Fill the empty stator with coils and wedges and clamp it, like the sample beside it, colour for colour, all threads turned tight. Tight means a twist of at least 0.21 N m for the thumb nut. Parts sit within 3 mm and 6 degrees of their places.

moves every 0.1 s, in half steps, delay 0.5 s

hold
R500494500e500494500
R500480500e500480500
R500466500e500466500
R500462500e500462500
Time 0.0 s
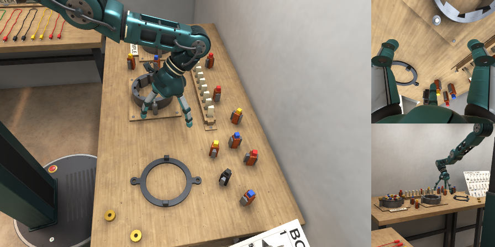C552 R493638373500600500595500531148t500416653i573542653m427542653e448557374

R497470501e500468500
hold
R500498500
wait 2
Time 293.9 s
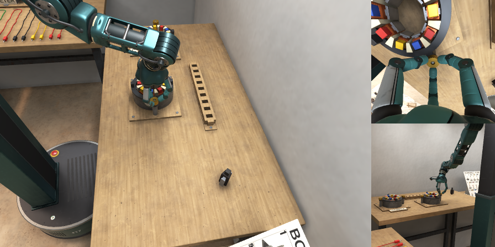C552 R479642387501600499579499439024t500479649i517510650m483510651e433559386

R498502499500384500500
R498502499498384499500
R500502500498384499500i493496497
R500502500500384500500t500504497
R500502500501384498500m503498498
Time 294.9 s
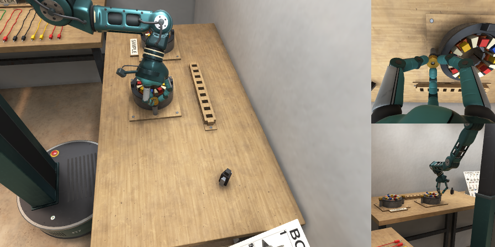C552 R479642387499600500514500599023t500480649i516510650m482511651e415573398

R500504500502412497500t500510496i482490490m520488489
R499506502502438497500t500520490i471483479m531482478
R502506501503468499500t500523487i470483477m532481476
R502506501503498499500m531482477
R501506503503528499500
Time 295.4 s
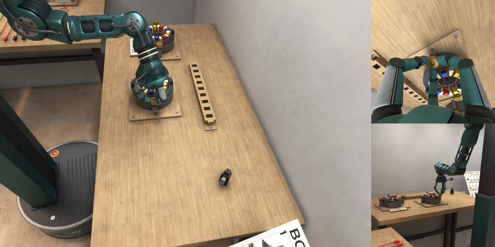C552 R479642387498600499421499562023t500480649i516509650m481511651e399581395

R501508503503556499500t500520489i472483478
R501512503503584499500t500513493i477487483m526485482
R502512501503606499500t500509496i481489488m522488487
R502512501501616498500t500506498i486492492m517490491
R502512501501620498500t500502500i490494495m512493494
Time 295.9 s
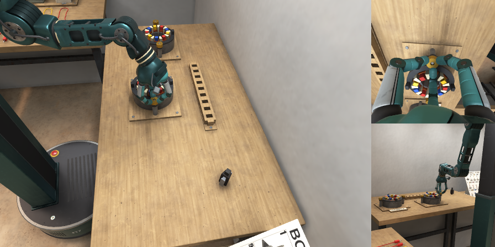C552 R479641387500600498405500532016t500485647i513507648m483510650e397581394

R503512499500618500500t500497501i495497498m507496497
R503512499500618500500t500493503i501500501m501499500
R502512497500618500500
R502512497500620500500i501501501
R500512496500620500500
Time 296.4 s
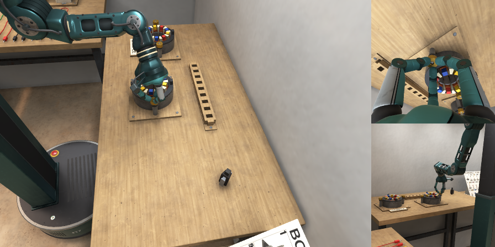C552 R478641387500600499460501592015t500485648i512507648m485509649e408577398

R500514496500618500500
R499512495502618501500
R498512496502620501500t500501500i502501502m500500501
R496512495500620500500
R495510497500620500500m499500501
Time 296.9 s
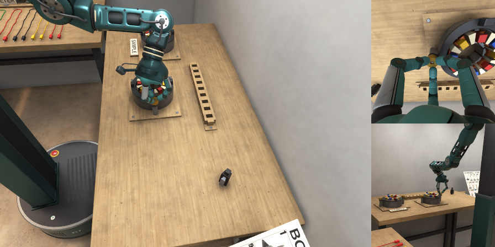C552 R479641388500600499560501580017t500482648i513507649m484509649e428564397

R495512497500620500500i502500502m499499501
R495512497500618500500i502500502m499499501
R495512497502618501500i502500502m499499501
R494512499503620499500i503500502m499499501
R496512500503620499500i503500502m499499501
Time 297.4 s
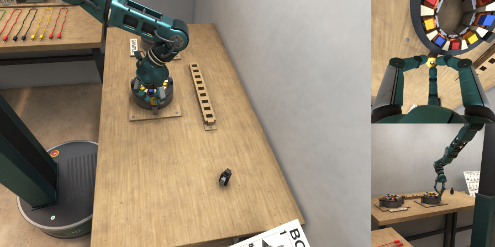C552 R479641387500600499599500489020t500478651i513508648m484509649e438553389

R496512500502620501500i503499502m499499501
R495512501502618501500i503499502m499498501
R496512502501618498500t500502499i502499502m499498501
R496510502501618498500i502498502m499498501
R496510502503618499500i501498501m499498501
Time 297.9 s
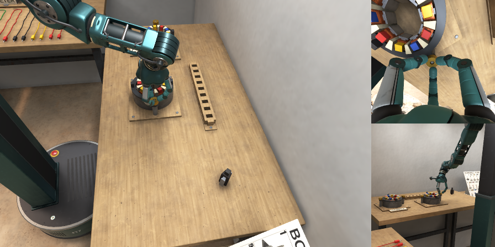C552 R479641387501600499540498408020t500478651i513508648m484509649e422568384

R499506502501618498500t500505498i496495498m503496499
R501500503500610496500t500504499i497496498m502497499
R501498503500590496500t500501500i499499500m501499500
R501498503502564497500t500499500i501501500m499500500
R502494501502536497500
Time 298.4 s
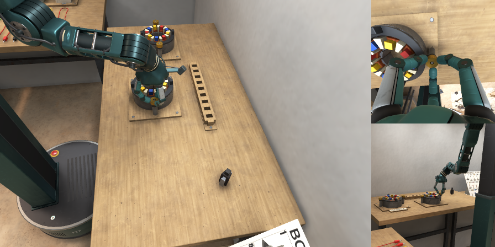C552 R479642387499600498441498419025t500478651i517510651m483510651e403579388

R502494501
hold
R500498500t500501500
Rt500502500
hold
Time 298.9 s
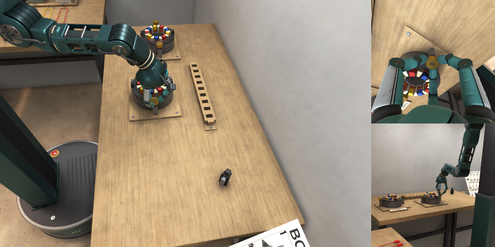C552 R479643387499600500401499485026t500477651i517510651m482510652e396582392

Rt500499500i501501500m499501499
R500498500
R500496500
R500494500t500499500i503502500m497501500
R500494500499500502500t500498501i504502501m497502501
Rt500497502i504502501m496502502
hold
